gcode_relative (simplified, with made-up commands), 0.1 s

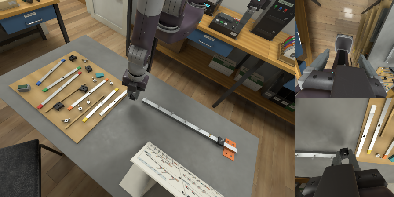R 124 -508 76, -1 -1 -100, -94 -34 1, 25. L 349 25 322, 0 0 -100, 0 -100 0, 94. Base. Camera 323 -825 593, -22 54 -81, 81 56 16

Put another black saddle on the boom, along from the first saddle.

T1 G91 G1 X23.2 Y4.8 Z-0.5 A0.2 B0.5 C-0.7 S0.3
